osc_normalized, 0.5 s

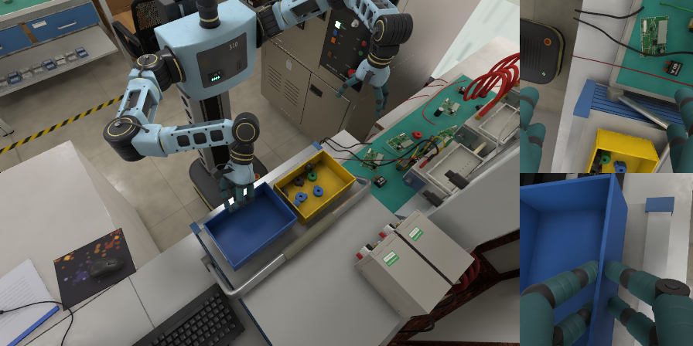R 549 -268 290, 33 -46 -82, -94 -15 -29, 0, tips 19 -10 131, 19 6 130, -19 8 131, -19 -8 131. L 540 221 390, 0 0 -100, 97 26 0, 112, tips 19 66 131, 19 -66 131, -19 -66 131, -19 66 131. Camera 838 -410 976, -41 33 -85, 61 79 1

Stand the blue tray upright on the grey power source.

[-0.006, -0.003, -0.147, -0.002, -0.055, -0.004, 1.00, 0.000, 0.000, 0.000, 0.000, 0.000, 0.000, 0.000, 0.000, 0.000, 0.000, 0.000, 0.000, 0.000, 0.000, 0.000, 0.000, 0.000, 0.000, -1.00, 0.000, 0.000, 0.000, 0.000, 0.000, 0.000, 0.000, 0.000, 0.000, 0.000, 0.000, 0.000]
